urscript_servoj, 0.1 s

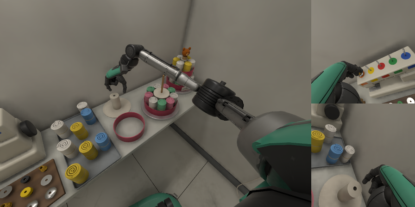R joints 72 24 -55 67 76 -68 -28, 628 -61 127, -1 1 -100, 51 86 0, 38, tips 15 11 124, 15 83 125, 7 43 74, -10 40 66, -21 39 59. L joints 113 105 -71 133 79 -97 54, 353 418 339, 1 0 -100, -86 -51 -1, 96, tips 15 12 123, 21 -106 124, 4 -106 125, -13 -107 122, -28 -104 102. Torso joints 240. Base. Head -24 39. Camera 134 -34 513, 62 -32 -72, -40 -91 5
servoj([1.2523, 0.4148, -0.9568, 1.1773, 1.3250, -1.1942, -0.4825]) # right
rq_move(155) # right
set_thumb([0.015, 0.011, 0.124]) # right
set_index([0.015, 0.083, 0.125]) # right
set_middle([0.007, 0.043, 0.074]) # right
set_ring([-0.010, 0.040, 0.066]) # right
set_little([-0.021, 0.039, 0.059]) # right
servoj([1.9771, 1.8343, -1.2384, 2.3269, 1.3782, -1.6906, 0.9389]) # left
rq_move(0) # left
set_thumb([0.015, 0.012, 0.123]) # left
set_index([0.021, -0.106, 0.124]) # left
set_middle([0.004, -0.106, 0.125]) # left
set_ring([-0.013, -0.107, 0.122]) # left
set_little([-0.028, -0.104, 0.102]) # left
set_torso([0.240])
set_base([0.000, 0.000, 0.0000])
set_head([-0.4175, 0.6806])

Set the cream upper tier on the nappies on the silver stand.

servoj([1.2574, 0.3778, -0.9630, 1.1573, 1.3138, -1.1809, -0.4880]) # right
rq_move(154) # right
set_thumb([0.015, 0.010, 0.124]) # right
set_ring([-0.010, 0.041, 0.066]) # right
servoj([1.9777, 1.8334, -1.2377, 2.3276, 1.3791, -1.6917, 0.9404]) # left
set_base([0.000, 0.000, -0.0002])
